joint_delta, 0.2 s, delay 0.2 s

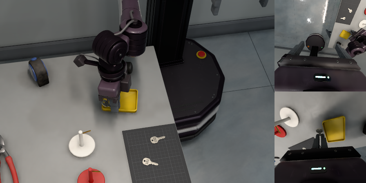R joints 15 7 11 91 51 -100 57, 511 -385 51, 18 3 -98, -86 49 -14, 5. L joints 130 -14 -118 61 -78 52 161, 504 -92 361, 0 0 -100, 0 -100 0, 110. Torso joints 811. Camera 1167 -551 1097, -54 19 -82, 26 96 4

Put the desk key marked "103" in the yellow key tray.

R511385668548513470414495
